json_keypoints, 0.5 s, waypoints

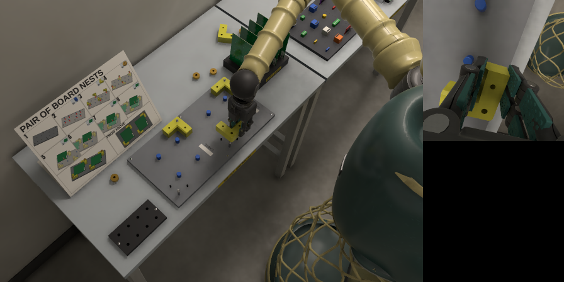R 538 -122 77, 0 0 -100, -94 35 0, 29. Base. Camera 323 639 1317, 20 -46 -86, -92 -39 0
{"arm": {"points": [538.7, -121.1, 196.8, 561.6, -130.1, 76.8, 515.2, -113.0, 76.8]}, "base": [0.0, 0.0, 0.000]}

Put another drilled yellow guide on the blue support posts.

{"arm": {"points": [539.9, -113.4, 179.8, 559.1, -120.3, 59.9, 520.9, -106.2, 59.8]}}
